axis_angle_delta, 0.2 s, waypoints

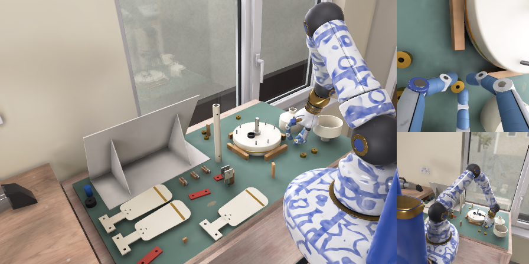R 457 -247 50, 30 16 -94, 84 -51 18, 19, tips 0 -18 146, 13 7 145, -17 10 146. Base. Camera -172 625 733, 72 -47 -52, -58 -81 -8

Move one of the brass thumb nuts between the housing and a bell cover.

position: 0.0 0.0 -0.5; gripper: 0.4; thumb: 0.0 0.3 -0.1; index: 0.0 0.0 0.0; middle: 0.3 -0.4 -0.2
base: 0.0 0.0 0.0
